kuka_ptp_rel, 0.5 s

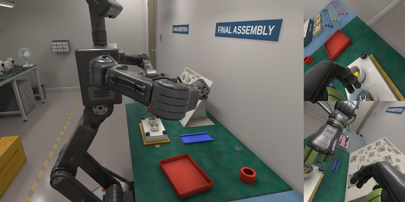R joints 85 61 -98 114 129 -38 -52, 383 -100 193, -7 33 -94, 15 94 32, 57, tips 15 11 125, 24 83 126, 6 83 125, -10 40 66, -22 40 59. L joints 73 45 -98 135 67 -47 1, 263 36 112, 0 0 -100, 1 100 0, 34, tips 15 -19 125, 24 -68 125, 6 -68 125, -10 -42 56, -22 -42 51. Torso joints 458. Base. Camera 93 -901 564, 17 92 -37, 98 -18 -1

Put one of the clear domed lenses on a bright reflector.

R: PTP_REL {A1 -0.03, A2 -0.01, A3 0.03, A4 -0.06, A5 0.04, A6 -0.04, A7 -0.06}
R: GRIP(57.5)
L: PTP_REL {A1 -0.04, A2 0.26, A3 -0.08, A4 -0.15, A5 0.22, A6 0.18, A7 -0.49}
L: GRIP(19.6)
